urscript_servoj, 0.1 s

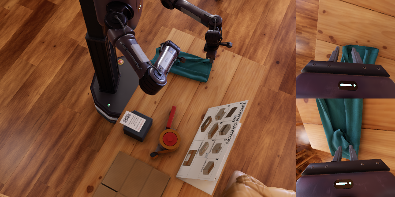R joints 83 50 -121 127 -41 -20 -17, 312 -89 70, 5 34 -94, -15 -93 -34, 22. L joints 37 -8 -28 60 -65 -86 -94, 553 -25 65, 17 4 -98, -11 -99 -6, 40. Torso joints 775. Base. Camera 374 -1056 1624, -8 41 -91, 98 19 0
servoj([1.4571, 0.8696, -2.1191, 2.2142, -0.7116, -0.3480, -0.2989]) # right
rq_move(203) # right
servoj([0.6442, -0.1403, -0.4848, 1.0448, -1.1309, -1.5014, -1.6376]) # left
rq_move(163) # left
set_torso([0.775])
set_base([0.000, 0.000, 0.0000])

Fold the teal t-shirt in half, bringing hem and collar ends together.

servoj([0.6912, -0.1268, -0.5595, 1.0463, -1.1391, -1.4167, -1.5077]) # left
set_base([0.000, 0.000, 0.0003])
